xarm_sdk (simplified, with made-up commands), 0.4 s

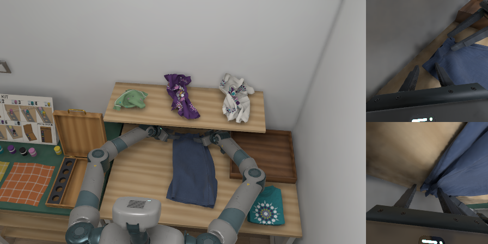R 884 -172 23, 54 48 -69, -61 79 7, 71. L 890 -11 23, 47 -54 -70, -71 -70 7, 53. Base. Camera -360 -208 1637, 64 7 -76, 10 -99 -1
right.set_servo_cartesian([883.9, -171.9, 22.8, 174.2, 46.0, -146.7])
right.set_gripper_position(469)
left.set_servo_cartesian([889.8, -11.0, 22.6, 174.6, -45.6, -41.2])
left.set_gripper_position(353)
base.move(0.0, 0.0, 0.0)

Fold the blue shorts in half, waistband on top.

right.set_servo_cartesian([884.4, -171.8, 17.9, 174.4, 46.0, -146.6])
right.set_gripper_position(472)
left.set_servo_cartesian([890.9, -11.5, 17.5, 174.8, -45.6, -41.2])
left.set_gripper_position(352)
